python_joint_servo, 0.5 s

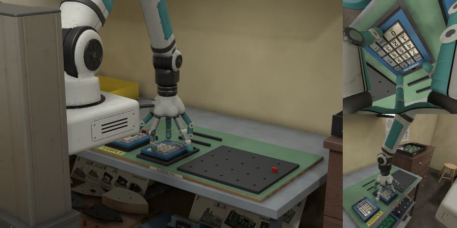R joints -18 40 114 0 26 12, 510 147 55, 0 0 -100, 100 10 1, 105, tips 0 -61 147, 111 -36 131, 35 49 147, -35 49 147, -112 -37 130. Torso joints 743. Base. Camera -658 -990 640, 69 66 -29, 69 -72 0
arm.servo_j([-0.313, 0.704, 1.983, 0.004, 0.447, 0.210])
arm.gripper.move(0.105)
arm.move_thumb(0.000, -0.061, 0.147)
arm.move_index(0.111, -0.036, 0.131)
arm.move_middle(0.035, 0.049, 0.147)
arm.move_ring(-0.035, 0.049, 0.147)
arm.move_little(-0.112, -0.037, 0.130)
torso.move(0.743)
base.move(0.000, 0.000, 0.000)

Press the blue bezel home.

arm.servo_j([-0.313, 0.748, 1.967, 0.004, 0.420, 0.209])
arm.gripper.move(0.110)
arm.move_thumb(0.000, -0.063, 0.147)
arm.move_index(0.113, -0.037, 0.129)
arm.move_middle(0.037, 0.051, 0.147)
arm.move_ring(-0.037, 0.051, 0.147)
arm.move_little(-0.112, -0.037, 0.129)
